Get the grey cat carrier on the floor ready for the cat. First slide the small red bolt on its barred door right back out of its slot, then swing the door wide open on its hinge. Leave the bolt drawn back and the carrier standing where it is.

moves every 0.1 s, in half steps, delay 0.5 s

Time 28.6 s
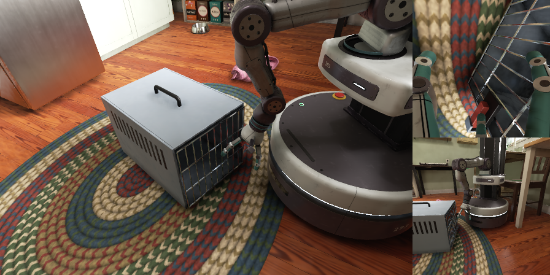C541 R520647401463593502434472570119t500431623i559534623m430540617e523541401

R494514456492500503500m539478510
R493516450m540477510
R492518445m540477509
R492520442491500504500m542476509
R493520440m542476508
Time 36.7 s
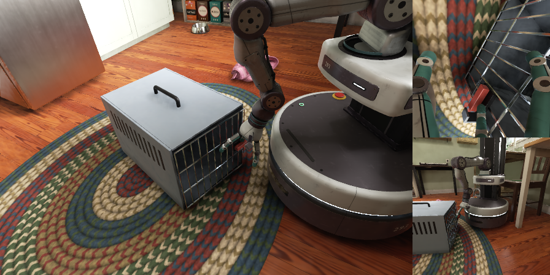C541 R519644402462592502435472571119t500431623i559534623m443533624e523537402

R500508493
R498508489497498499500
R500508486
R501508480496500501500m503498502
R508508476
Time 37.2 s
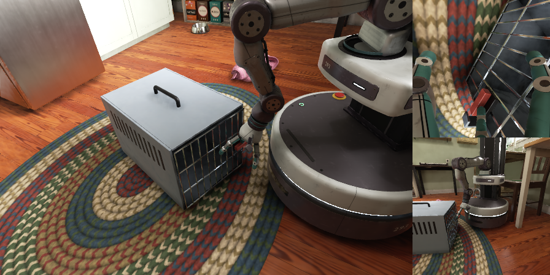C541 R519645401462592502435472571119t500431623i559534623m441534623e523539400

R511506473493502500500m506496503
R513506469m508495504
R515506466493502500500m509495504
R515506466491504501500m509495504
R515506466491504501500m510494505
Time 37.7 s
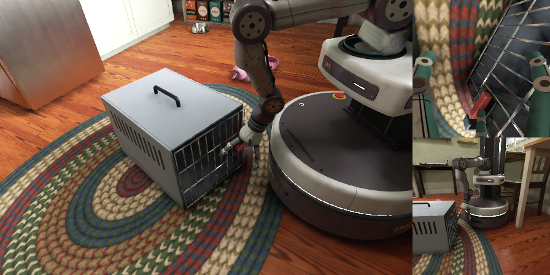C541 R519646399462593501434473570119t500431623i559534623m436537621e523539399

R513504472493504500500m511494505
R509504477
R505498487m510494504
R501490494
R498478494
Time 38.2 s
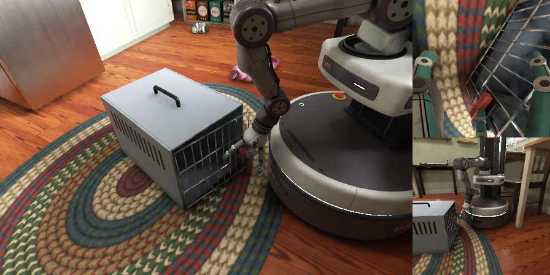C541 R522645395462593499435474572119t500431623i559534623m437537621e523540395

R499462491m498501499
R499438491496502501500m494504498
R498414489496504501500m493504497
R494398492493510500500
R491394497491514501500
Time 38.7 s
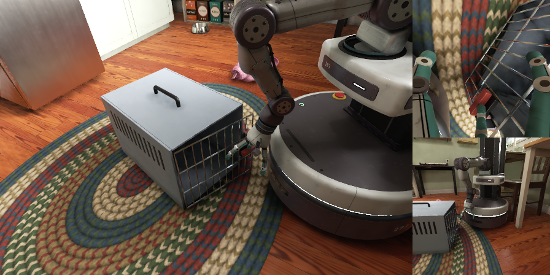C541 R524644393462593498436476573119t500431623i559534623m446531626e523539393

R483404507489524502500
R477418516488530503500
R474434522486536505500
R473448528486536505500
R472460531486538505500
